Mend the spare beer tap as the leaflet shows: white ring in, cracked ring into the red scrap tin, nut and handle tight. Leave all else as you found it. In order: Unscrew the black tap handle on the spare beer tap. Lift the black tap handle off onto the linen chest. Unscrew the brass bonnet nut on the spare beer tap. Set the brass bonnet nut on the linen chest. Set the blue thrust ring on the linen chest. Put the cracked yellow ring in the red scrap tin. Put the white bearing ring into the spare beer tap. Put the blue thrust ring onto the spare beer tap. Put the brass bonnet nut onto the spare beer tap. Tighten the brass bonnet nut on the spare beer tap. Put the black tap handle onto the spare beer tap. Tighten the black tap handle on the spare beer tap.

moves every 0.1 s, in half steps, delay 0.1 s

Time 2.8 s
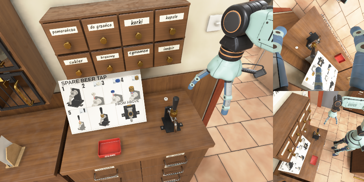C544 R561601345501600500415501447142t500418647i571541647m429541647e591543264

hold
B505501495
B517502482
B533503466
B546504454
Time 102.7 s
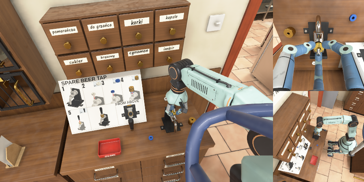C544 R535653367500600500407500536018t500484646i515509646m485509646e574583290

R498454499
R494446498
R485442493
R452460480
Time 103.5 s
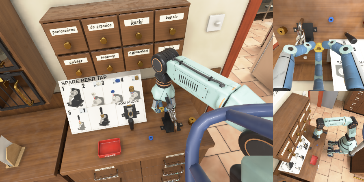C544 R516638359501600501407500536018t500483646i515509646m485509646e569584291

R392522457
R392530457
R392534457
R395538460
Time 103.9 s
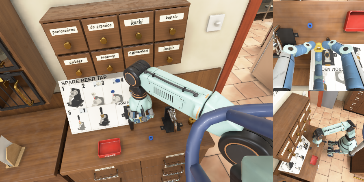C544 R492644350501600501407501536018t500483646i515509646m485509646e558588293

R396542458
R398544459
R399544462
R407552464499502502500
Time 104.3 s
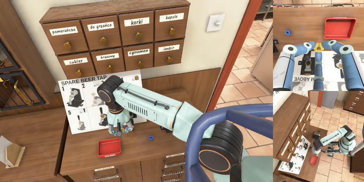C544 R470652341501600501407500536018t500483646i515509646m485509646e544596295

R422558469
R454552481499500502500
R479542493
R496524499
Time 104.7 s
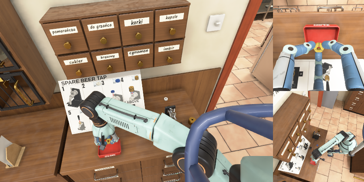C544 R456664336501600500407501537018t500483646i515509646m485509646e532605295

hold
hold
hold
R497520497
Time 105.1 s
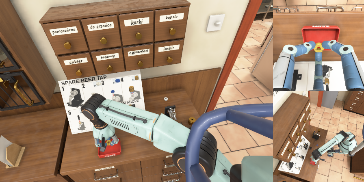C544 R455666336500600500407500537018t500483646i515509646m485509646e532605296

R492540493500498500500
R492554493
R495558494
R499550497
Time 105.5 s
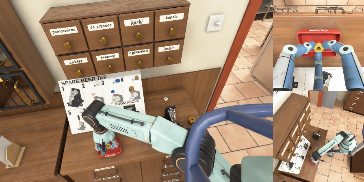C544 R454675334500600500407500536018t500483646i515509646m485509646e531606296

R500536500
R500520500
R500506500
hold
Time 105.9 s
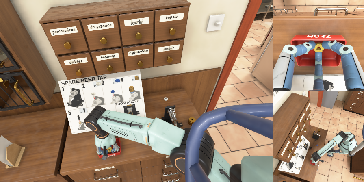C544 R454681334500600500407500536018t500483646i515509646m485509646e531607296

R500500500
Rt500504498i495497498m504498498
Rt500501499i498499499m501499499
Rt500499500i501501500m499501500
Rt500497500i503502500m497501500
Rt500495500i505503500m496502500
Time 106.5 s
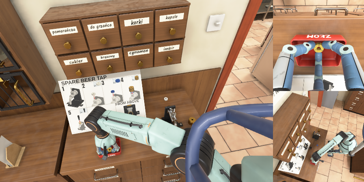C544 R454681334500600500407500536020t500483646i516509647m484509646e531607296

Rt500488500i510506500m490505500
Rt500490500i511506500m493504500
Ri511505500m493504500
R500500500t500498500i510503500m493504501
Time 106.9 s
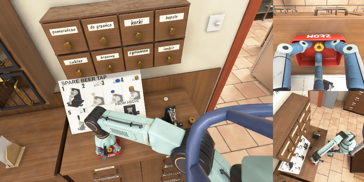C544 R454681334500600500407500536034t500473647i521514646m480512646e531607296

Ri509501501m492504502
R500498500i509500501m491505502
R500480500500496500500m490505502
R504458501500494500500i506498501m490505502
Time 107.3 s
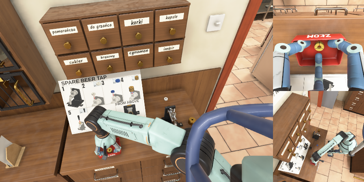C544 R454681334500600500407500536041t500471646i526518646m479513645e531607296

R522428505500492500500i500498501m497501501
R543408510500490500500i495498500m502499500
R566404517500490500500i494499500m504498499
R582414526499490497500
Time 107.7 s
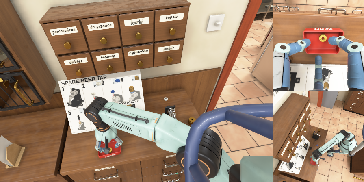C544 R459666335499600500405499530048t500471647i530515647m471516647e536602295

R594428534499488497500
R603442539500488500500m501499500
R608456543500490500500
R611464546501490498500i499500500
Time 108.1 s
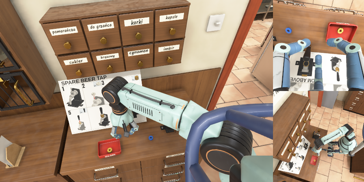C544 R478651342499600500403499522043t500471647i526515647m474515646e550592293

R611468548501490498500
R613468548501488498500
R613468548501488498500
R612470550501490498500
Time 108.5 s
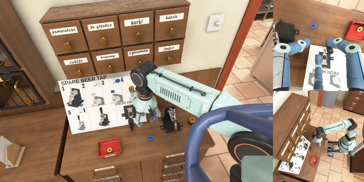C544 R502643352499600500401499514042t500471647i525515647m474514646e564585291

R610480552501490498500
R610490558501490498500
R608500564501488498500
R605512567501488498500
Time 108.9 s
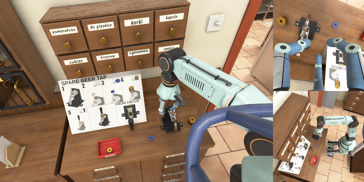C544 R527639363499600500400499506042t500471647i525515647m474514646e572583290

R599526571501490498500
R594536574501490498500
R588546574501490496500
R575554574503492499500
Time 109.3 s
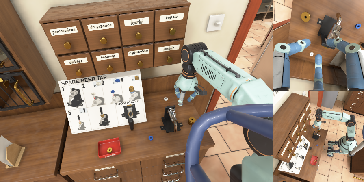C544 R549643378499600499400499498042t500471647i525515647m474514646e575585297

R553566571503494499500
R532574565
R510580556501498498500
R497582549
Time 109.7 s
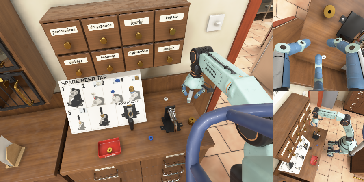C544 R561656393500600499400500493042t500471647i525515647m475514646e577592308

R492580546
R490576543
R491564535
R493546527
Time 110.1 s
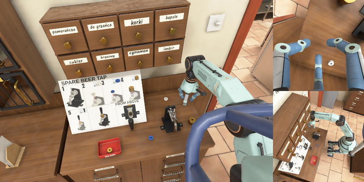C544 R560673403500600499400500492042t500471647i525515647m475514646e575601319

R496524513
hold
hold
R500500500
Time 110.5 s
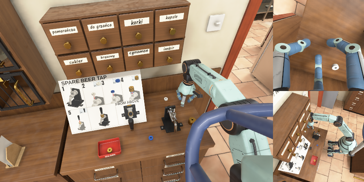C544 R559680407500600499400500492042t500471647i525515647m474514646e574605323

R499502504
R496502518500496500500
R492504533500492500500
R487508546500490500500
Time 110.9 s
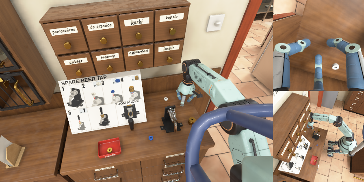C544 R558680408500600500400500491042t500471647i525515647m475514646e574607324

R484510551502488501500
R475510547502488501500
R468506536500490500500
R460504519500494500500
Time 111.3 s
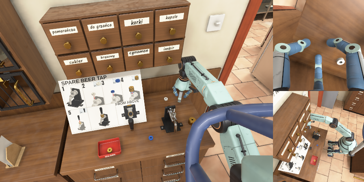C544 R555681418500600500401500483042t500471647i525515647m474514646e572620333

R458504506
R458500495
R458502493
R459500491
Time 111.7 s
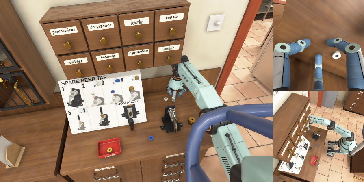C544 R546682420500600500402500481042t500471647i525515647m474514646e568628337

R459500491
R459500491
R463502492
R474506496
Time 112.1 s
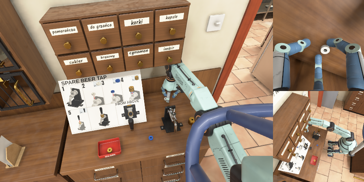C544 R537682419500600500402500481042t500471647i525515647m474514646e563630337

R486510498
hold
hold
hold
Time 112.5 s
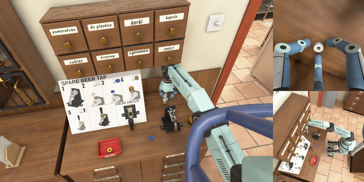C544 R533683418500600500402500481042t500471647i524514646m474514646e562631337

Rt500505500i496498500m504498500
hold
Rm504498500
Rt500505500i496498500m504498500
Rt500505500i496498500m504498500
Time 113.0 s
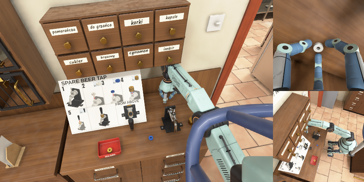C544 R533683418500600500402500481035t500475647i522513646m477512646e562631336

Rt500505500i496498500m504498500
Rt500505500i496497500m504498500
Rt500505500i496497500m504498500
Rt500505500i496497500m504498500
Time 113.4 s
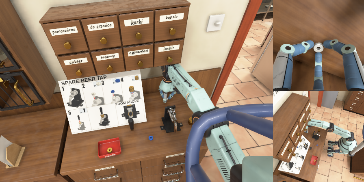C544 R533683418500600500402500481025t500480647i518510646m482510646e562631336

Rt500505500i496498500m504498500
Rt500501499i499499499m501499499
Rt500503498i496498498m504498498
hold
hold
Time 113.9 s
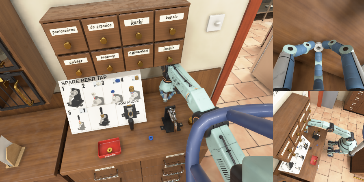C544 R533683418500600500402500481020t500482647i515509647m484509647e562631336

R499498502
R502494501
R520494504
R539496508
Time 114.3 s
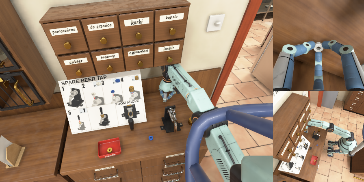C544 R533683418500600500402500481019t500483646i515509646m484509646e562631337

R555498511
R563498512
R567498513
R568498511
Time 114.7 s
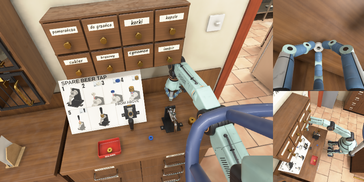C544 R544682420500600500402500481019t500483646i515509646m484509646e567628337

R568490498
R562478482
R544456453
R525442428
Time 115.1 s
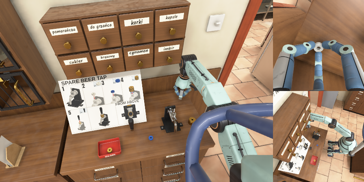C544 R558680420500600500402500481019t500483646i515509646m484509646e574621334

R513434414
R508434414
R506436416
R499434416
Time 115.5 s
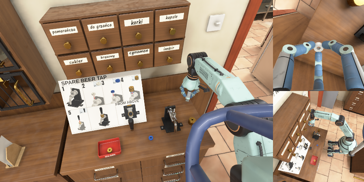C544 R562667403500600501402500481019t500483646i515509646m484509646e576599317

R486432420
R469432425
R452432432
R439434441
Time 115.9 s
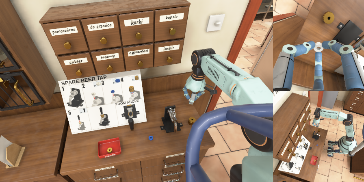C544 R560652385500600501402500481019t500483646i515509646m484509646e577587300

R431440447
R426446449
R424470455
R428496462
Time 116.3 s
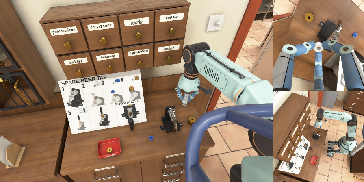C544 R546639373500600501402501481019t500483646i515509646m484509646e576583292

R451522476
R476532490
R492524498
hold
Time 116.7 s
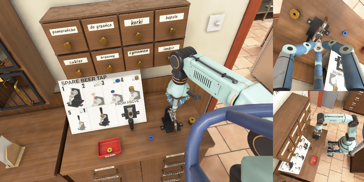C544 R535642367501600500402501481019t500483646i515509646m484509646e574582290

hold
hold
R502508501
R502518501
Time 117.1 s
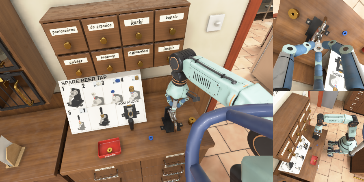C544 R535643367500600500402500481019t500483646i515509646m484509646e574582290

R502522501
R501524498i496497498
R500528500
R500530500
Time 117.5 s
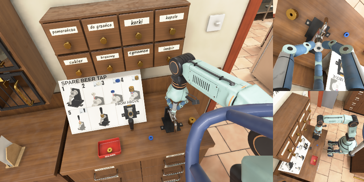C544 R535648367500600500402500481019t500483646i515509646m484509646e574582290

R500528500
R500526500
R500516500
hold
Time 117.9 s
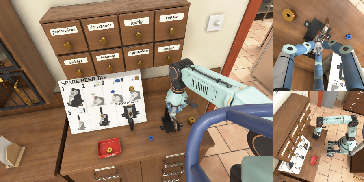C544 R535654367500600500402500480019t500483646i515509646m484509646e574583290

hold
hold
Rt500501500i498499499m502499499
Rt500501500i499500500m501500500
Rt500498500i502501500m498501500
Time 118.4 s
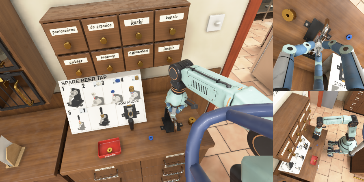C544 R535654367500600500402500480020t500482647i515509646m484509646e574583290

Rt500496500i504502500m496502500
Rt500491500i507504500m493504500
hold
Rt500495500m496502500
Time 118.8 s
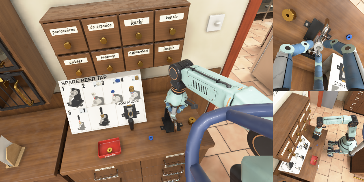C544 R535654367500600500402500480031t500476647i520511646m479512647e574583290

hold
R500486500
R500464500500498500500
R495440496500494500500
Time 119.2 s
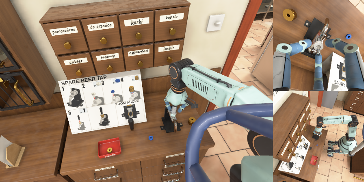C544 R535652367500600500402500480037t500473647i523513647m477513646e574582290

R488416492500492500500
R461428477500490500500
R420468456500490500500
R395510441498490499500
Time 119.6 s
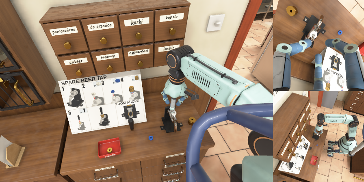C544 R529638364500600501403500474037t500473647i523513647m477513646e573582289

R392536438498488499500
R409564448499488502500
R440596464499488502500
R466616481499490502500
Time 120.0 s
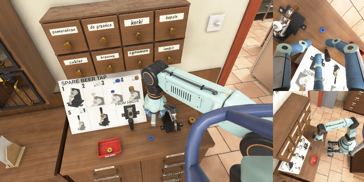C544 R508647352501600501406501466037t500473647i523513647m477513646e568583289

R485624493499490502500
R498608499499492502500
R502578501500494500500
R503546499
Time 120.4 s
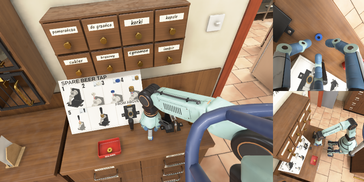C544 R505672350500600500409500460037t500473647i523513647m477513646e565585291

R501518498
hold
hold
R500516500
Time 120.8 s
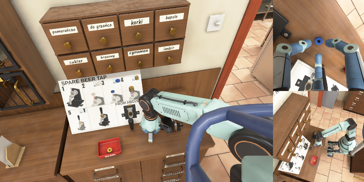C544 R506675350500600500409501459037t500473647i523513647m477513646e564586292

R500532500
R500538500
R498536499
R500522500
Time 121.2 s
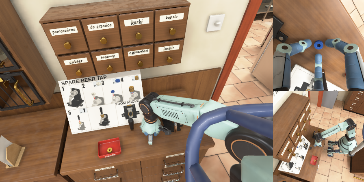C544 R505682350500600500409500459037t500473647i523513647m477513646e563587293

hold
R500504500
hold
Rt500505500i496498500m504498500
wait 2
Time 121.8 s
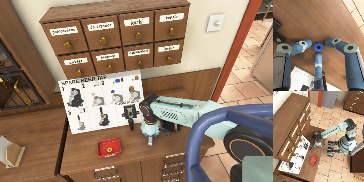C544 R505683350500600500409500459034t500475647i522513646m478512646e562587294

Rt500505500i496498500m504498500
Rt500505500i496498500m504498500
Rt500505500i496498500
Rt500505500i496497500m504498500
